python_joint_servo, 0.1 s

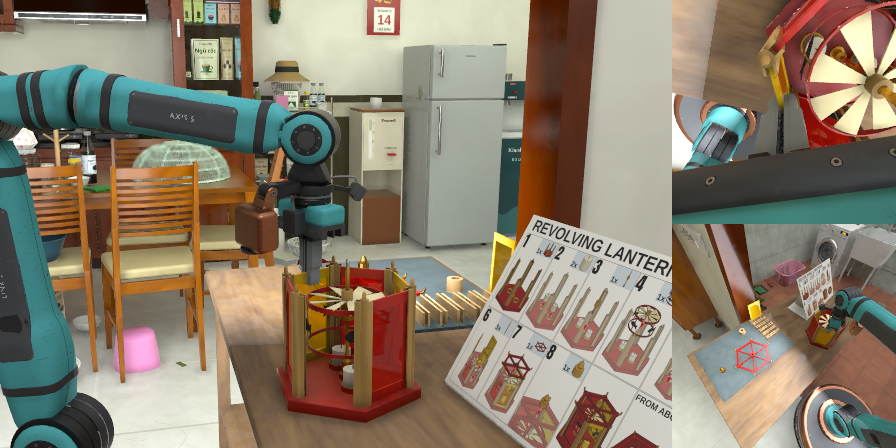R joints 27 -14 113 0 81 130, 458 -201 163, 0 1 -100, 39 -92 -1, 3. Camera 124 -1265 491, 33 92 -21, 94 -33 1
arm.servo_j([0.469, -0.251, 1.976, 0.004, 1.421, 2.272])
arm.gripper.move(0.003)

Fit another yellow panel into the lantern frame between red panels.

arm.servo_j([0.471, -0.250, 1.978, 0.004, 1.418, 2.270])
arm.gripper.move(0.026)
